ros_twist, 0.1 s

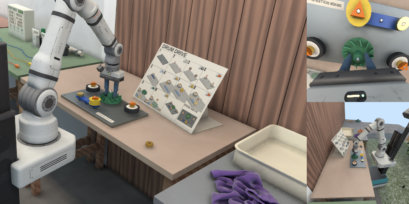R 503 15 48, 0 0 -100, -9 100 0, 40. Camera -731 -1004 706, 78 49 -39, 56 -82 11

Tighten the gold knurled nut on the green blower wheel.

twist: {linear: {x: 0.000, y: 0.000, z: 0.000}, angular: {x: 0.00, y: 0.00, z: 0.00}}
gripper: {position: 0.040}
